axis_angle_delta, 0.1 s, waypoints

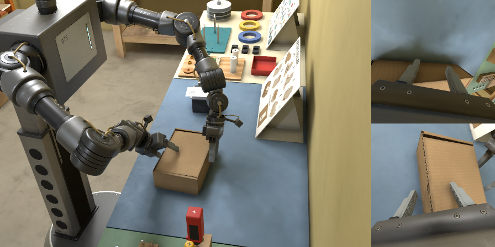R 439 -26 72, 38 53 -76, 87 8 49, 76. L 614 2 66, 4 -42 -91, 8 -90 42, 60. Base. Camera 939 -1105 1103, -29 74 -61, 95 32 -6

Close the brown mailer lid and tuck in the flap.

right position: 0.2 0.1 2.4; rotation: 0.33 0.84 0.43 0.5; gripper: 7.5
left position: 0.4 1.3 1.6; gripper: 2.0
base: 0.0 0.0 0.0
